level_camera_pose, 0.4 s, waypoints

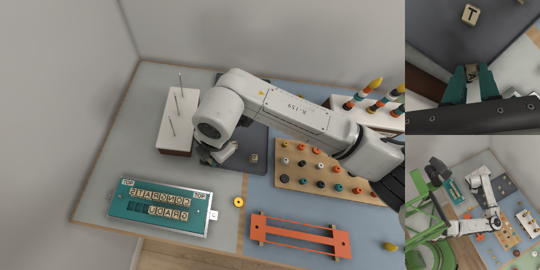R 28 517 179, 0 100 0, 66 0 -75, 24. Base. Head 11 64. Camera 1350, 0 90 43, 100 0 0
R507629295500600500566500425024 B500500500 E500500

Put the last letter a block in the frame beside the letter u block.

R507629295500600500566500425008 E501500
